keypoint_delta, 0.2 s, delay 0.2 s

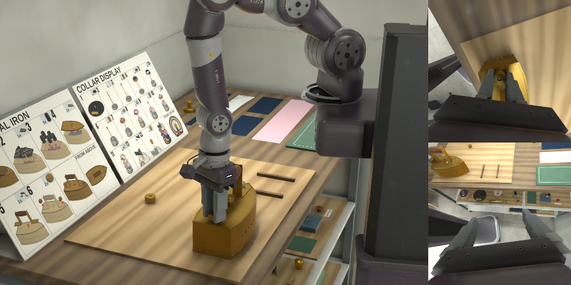R 570 555 1671, -68 73 9, 14 1 99, 94. L 5 709 1337, 1 100 0, -64 1 77, 26. Base. Camera 818, 0 37 93, 100 -1 0

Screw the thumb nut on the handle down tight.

R500500500 L500501500510499496492499505 B500500500
